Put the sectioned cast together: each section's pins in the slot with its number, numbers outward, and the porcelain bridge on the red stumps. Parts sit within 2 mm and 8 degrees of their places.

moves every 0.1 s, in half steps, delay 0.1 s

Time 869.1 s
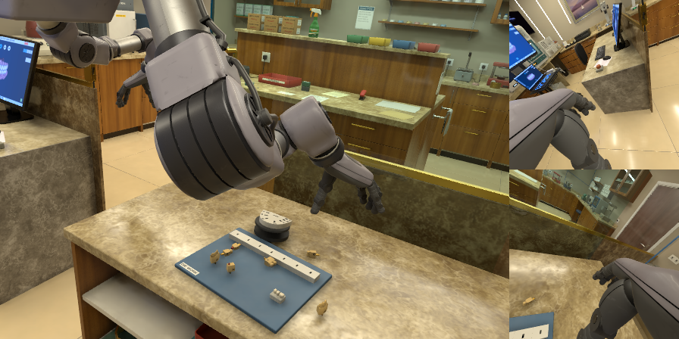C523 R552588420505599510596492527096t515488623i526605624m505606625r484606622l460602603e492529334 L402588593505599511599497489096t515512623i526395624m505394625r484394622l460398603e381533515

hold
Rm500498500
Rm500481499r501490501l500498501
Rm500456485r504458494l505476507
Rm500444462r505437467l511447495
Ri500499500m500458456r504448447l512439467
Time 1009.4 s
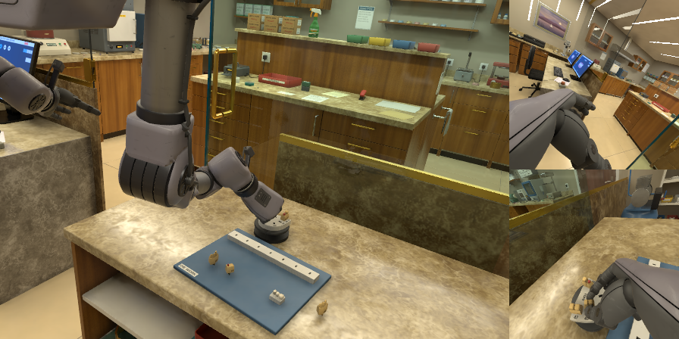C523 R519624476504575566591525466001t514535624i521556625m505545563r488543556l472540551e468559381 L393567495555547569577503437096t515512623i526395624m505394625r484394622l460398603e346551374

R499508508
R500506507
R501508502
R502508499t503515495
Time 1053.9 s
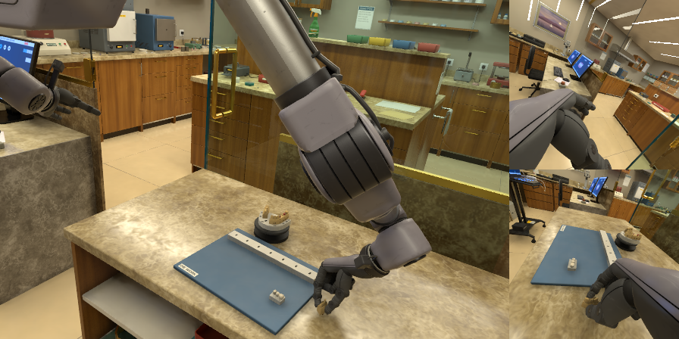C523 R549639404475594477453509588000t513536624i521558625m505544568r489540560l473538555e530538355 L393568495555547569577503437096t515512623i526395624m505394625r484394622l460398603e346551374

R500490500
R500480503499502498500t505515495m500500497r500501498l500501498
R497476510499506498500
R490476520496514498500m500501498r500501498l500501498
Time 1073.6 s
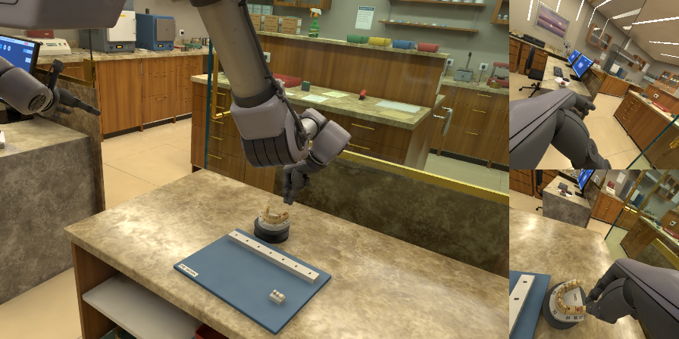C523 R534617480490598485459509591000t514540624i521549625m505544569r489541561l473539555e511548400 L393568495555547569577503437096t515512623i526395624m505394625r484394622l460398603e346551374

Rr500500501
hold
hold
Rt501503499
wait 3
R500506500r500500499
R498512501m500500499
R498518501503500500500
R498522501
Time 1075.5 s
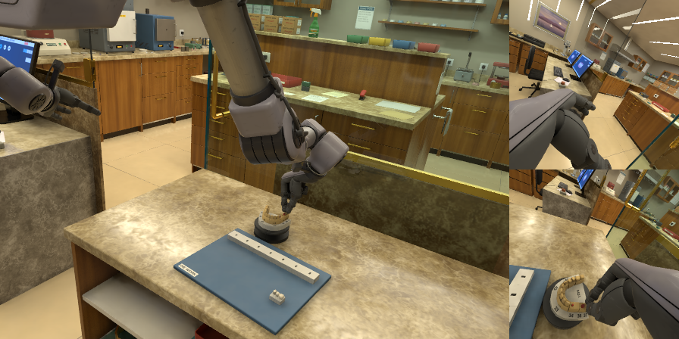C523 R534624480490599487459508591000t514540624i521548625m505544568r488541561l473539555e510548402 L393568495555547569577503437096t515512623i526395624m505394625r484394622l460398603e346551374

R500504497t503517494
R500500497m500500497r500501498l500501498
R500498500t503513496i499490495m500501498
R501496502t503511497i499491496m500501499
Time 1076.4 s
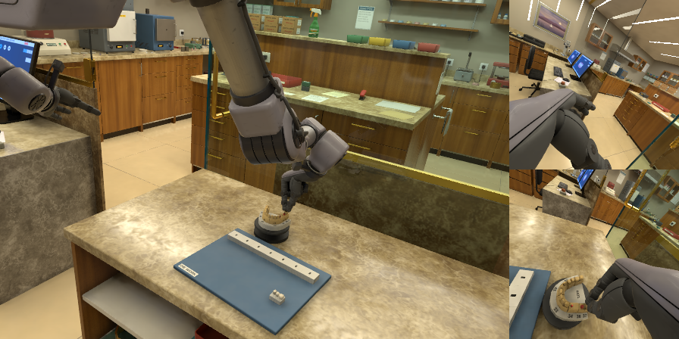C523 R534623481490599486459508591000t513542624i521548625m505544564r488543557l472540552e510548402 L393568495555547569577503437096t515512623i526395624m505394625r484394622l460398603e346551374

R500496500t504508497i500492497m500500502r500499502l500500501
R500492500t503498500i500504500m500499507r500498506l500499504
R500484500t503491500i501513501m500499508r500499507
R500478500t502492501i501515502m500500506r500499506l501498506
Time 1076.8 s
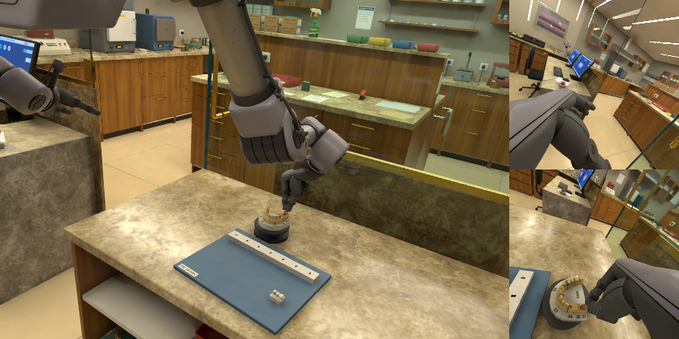C523 R534622481490599486459508591000t513541624i520548625m505544566r488542558l472539553e510548402 L393568495555547569577503437096t515512623i526395624m505394625r484394622l460398603e346551374

R500474500m500500505r500499505l500499505
R500476500i500504500
R500480500i500500499
R500488500
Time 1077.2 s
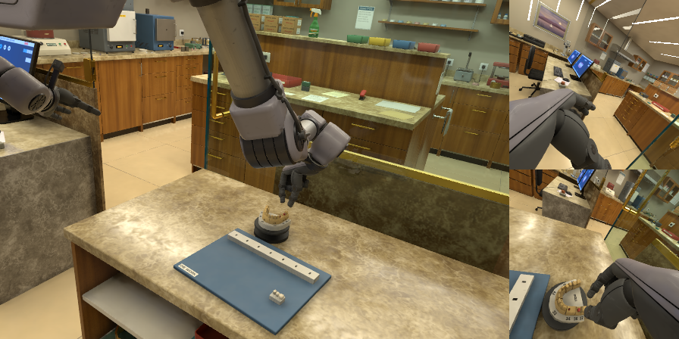C523 R534618481490599486459508591005t514533625i522562627m505543573r489540566l473538559e511548399 L393568495555547569577503437096t515512623i526395624m505394625r484394622l460398603e346551374

R500494500
hold
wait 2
Rt501505500i500497500
R499502498t501507499i500495500
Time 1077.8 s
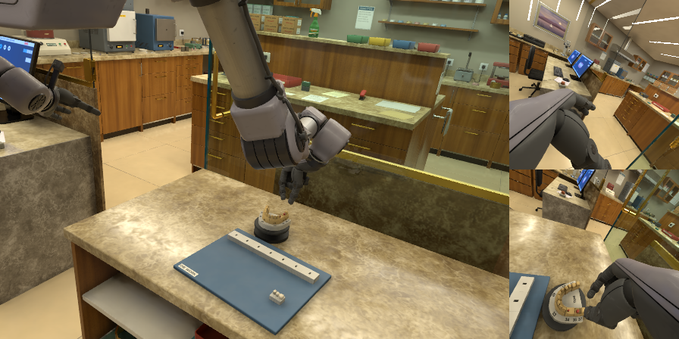C523 R534616481490599486459508591005t514533625i522561626m505543574r489540566l473538559e511549399 L393568495555547569577503437096t515512623i526395624m505394625r484394622l460398603e346551374

R498504497500502500500
R496504495t500506500i500495500
R495506494500504500500i500495500
R495506494500504500500t500504500i500495500
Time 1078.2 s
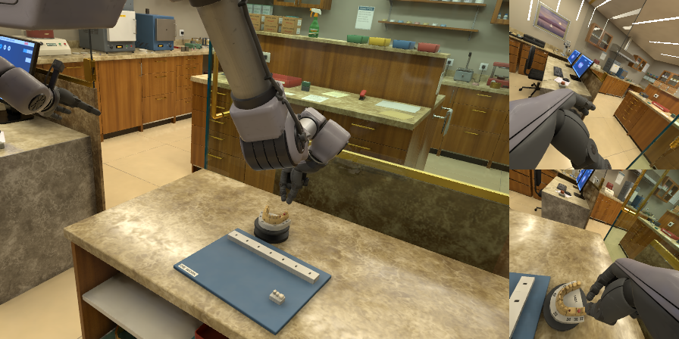C523 R533616480490599486459508591000t515539624i521556626m505543574r489540566l473538559e511549398 L393568495555547569577503437096t515512623i526395624m505394625r484394622l460398603e346551374

R495506494500504500500t500503499i500497499
R496504495t501509497i500492497m500500499r500500499l500500499
R498504497500502500500t502515495i499486494m500500497r500500497l500500497
R498502497t501507498i500494498
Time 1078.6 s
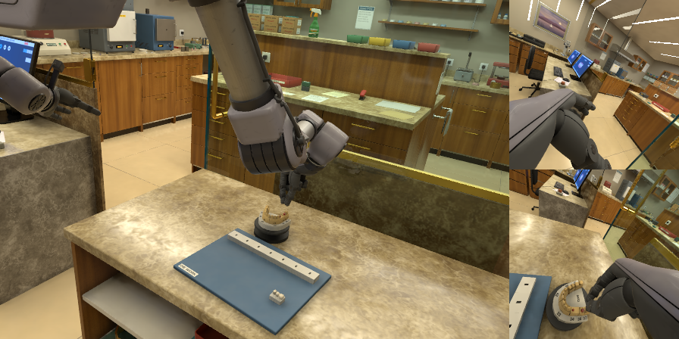C523 R532617479489599487462508592000t515542624i521552626m505543574r489540566l473538559e510550396 L393568495555547569577503437096t515512623i526395624m505394625r484394622l460398603e346551374

Rt501504499i500496499m500500497r500500497
Rm500500497r500500497l500500498
Rm500500497l500501498
Rr500501498
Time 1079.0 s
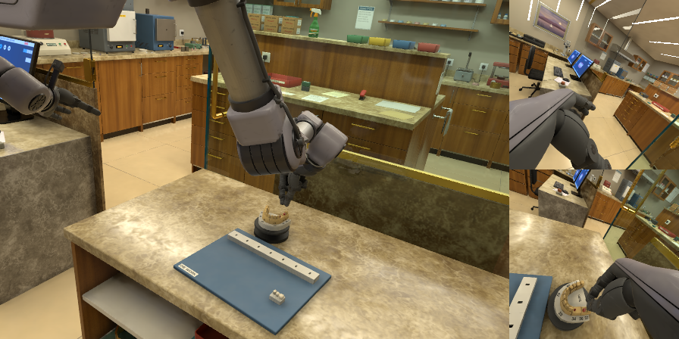C523 R532618478489599487462508592000t514544624i521553626m505544570r489540562l473538556e510550395 L393568495555547569577503437096t515512623i526395624m505394625r484394622l460398603e346551374

Rt501503498
hold
hold
Rt501504499
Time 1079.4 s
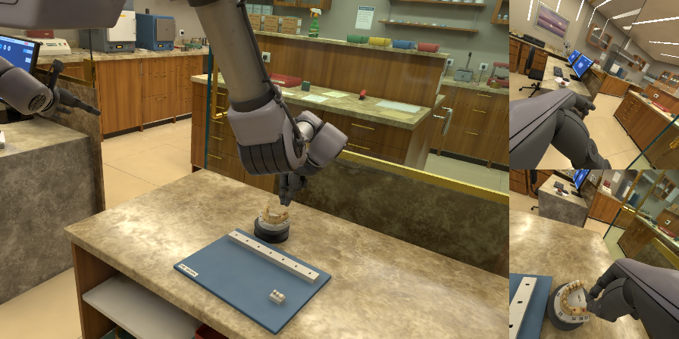C523 R532618479489599487462508592000t514542624i521552626m505543568r488541560l473539555e510550395 L393568495555547569577503437096t515512623i526395624m505394625r484394622l460398603e346551374

R500502500
R500506500
R500512500
R500518500i500497499
R502524499
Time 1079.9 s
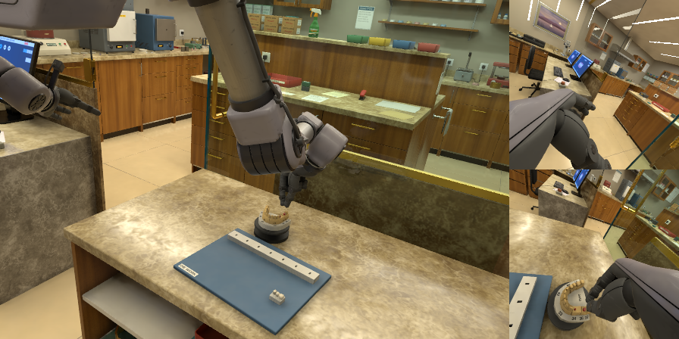C523 R532619479489599487462508592000t514542624i521552626m505543568r488541560l473539555e510550396 L393568495555547569577503437096t515512623i526395624m505394625r484394622l460398603e346551374

R502522499
R500518500
R500512500
R499512498
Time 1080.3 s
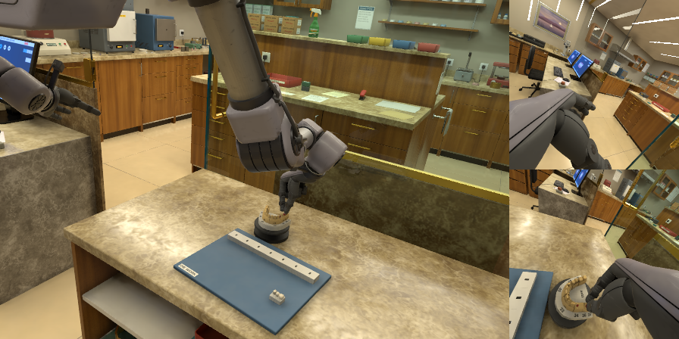C523 R532623478489599487462508592000t514543624i521552626m505543568r488541560l473539555e509550398 L393568495555547569577503437096t515512623i526395624m505394625r484394622l460398603e346551374

R499512496
R498512494
R498512494t501507497i499494497r500500501l500500501
Rt501507498m500500501
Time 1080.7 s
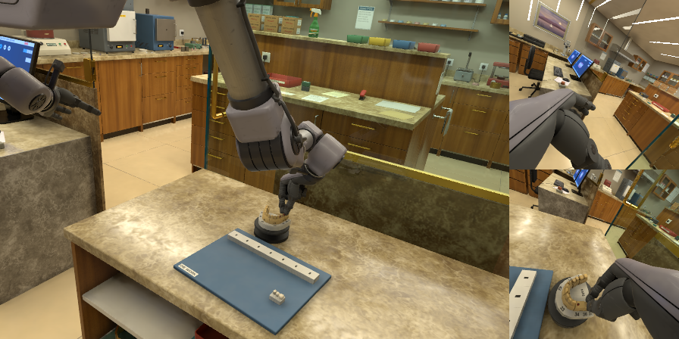C523 R533625478490599487462508592000t514543624i521552626m505543568r488541560l473539555e509550398 L393568495555547569577503437096t515512623i526395624m505394625r484394622l460398603e346551374

R498506497i500493497
R497500500t501505499
R498498501
R500496503t502506498
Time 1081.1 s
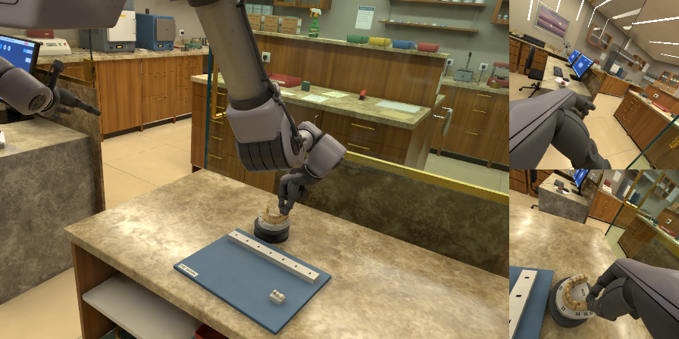C523 R532625478489599487462508592000t514544624i521552625m505543569r489541561l473539555e509550398 L393568495555547569577503437096t515512623i526395624m505394625r484394622l460398603e346551374

Rt502507498i499492497
R501498502t502508498m500500499
Rt502507498i499493497
hold
Rt502506498
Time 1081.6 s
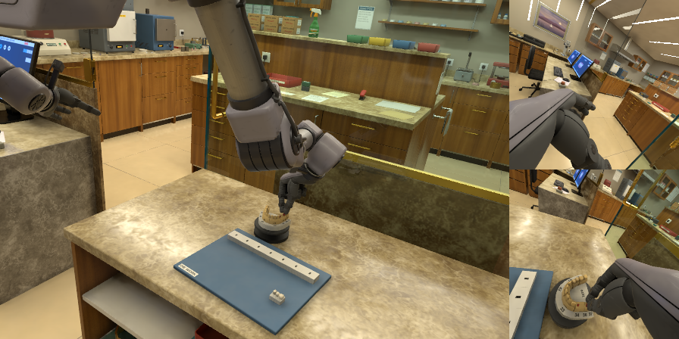C523 R532624478489599487462508592000t514544624i521552625m505543568r489541561l473539555e509550398 L393568495555547569577503437096t515512623i526395624m505394625r484394622l460398603e346551374

R500494500t502501499i500497499m500500502r500500501l500499501
R500488500t501492500i500505500m500500504r500499503l500499503
R500480500500502500500t501486500i501511500m500500506r500499505l500499504
R499474496500504500500t501487500i501511500
R499474486498508501500
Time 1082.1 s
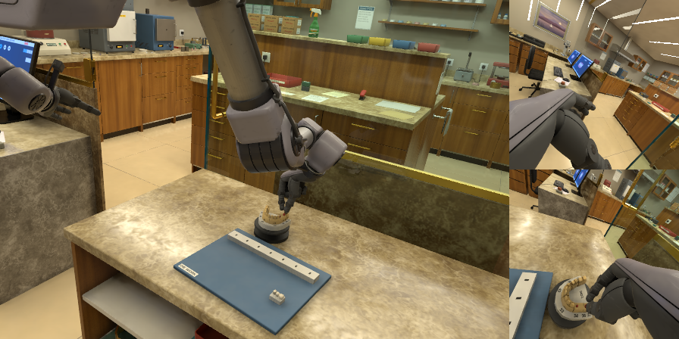C523 R532622478489599487463508592000t515538624i521556625m505543572r489540564l473538558e510550397 L393568495555547569577503437096t515512623i526395624m505394625r484394622l460398603e346551374

R501482474498514501500t500496500
R501494462498524501500
R498504451498530501500
R497510444500534503500
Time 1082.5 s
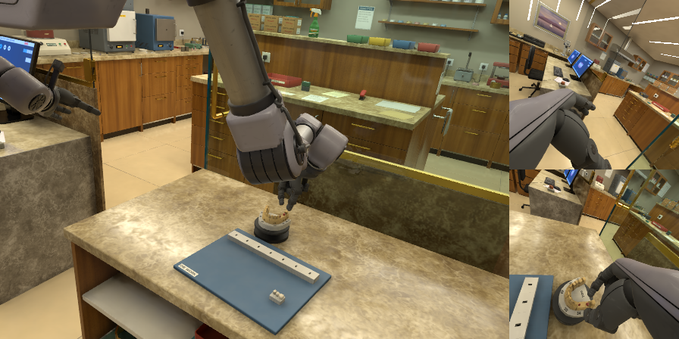C523 R532618474488598487472509596009t515530624i522564625m505543574r489540566l473538560e510552388 L393567495555547569577503437096t515512623i526395624m505394625r484394622l460398603e346551374

R497512444501536502500
R500512444501534502500
R497510444501534502500
R498510441500534503500
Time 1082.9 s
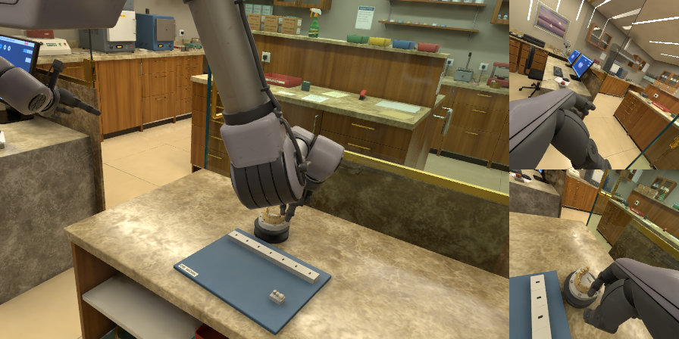C523 R531620462484598491496509600009t515529624i522564625m505543574r489540566l473538560e508553371 L393568495555547569577503437096t515512623i526395624m505394625r484394622l460398603e346551374

R497510440500534503500
R499510440501534502500
R499508440502534503500
R499510440502534503500
